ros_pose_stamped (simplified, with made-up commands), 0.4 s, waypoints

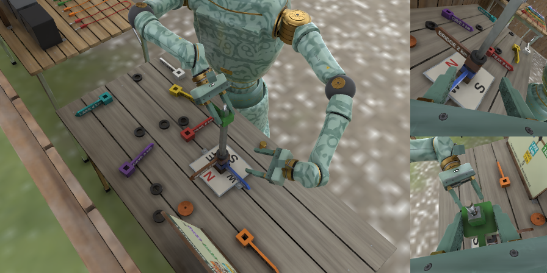R 572 204 1033, 25 70 -67, 94 -34 0, 44. L 576 324 871, -2 -92 -39, -96 -9 25, 68. Base. Camera 1187 500 1871, -50 -30 -81, -50 86 -1
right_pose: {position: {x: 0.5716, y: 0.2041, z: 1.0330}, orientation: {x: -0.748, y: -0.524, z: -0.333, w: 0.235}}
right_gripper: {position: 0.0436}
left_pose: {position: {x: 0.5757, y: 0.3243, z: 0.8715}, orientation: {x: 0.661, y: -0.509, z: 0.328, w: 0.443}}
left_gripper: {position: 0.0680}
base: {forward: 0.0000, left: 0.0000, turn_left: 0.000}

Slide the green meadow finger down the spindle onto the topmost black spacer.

right_pose: {position: {x: 0.5717, y: 0.2041, z: 0.9205}, orientation: {x: -0.748, y: -0.524, z: -0.333, w: 0.235}}
right_gripper: {position: 0.0333}
left_pose: {position: {x: 0.5760, y: 0.3242, z: 0.8713}, orientation: {x: 0.661, y: -0.508, z: 0.328, w: 0.444}}
base: {forward: 0.0000, left: -0.0002, turn_left: 0.000}
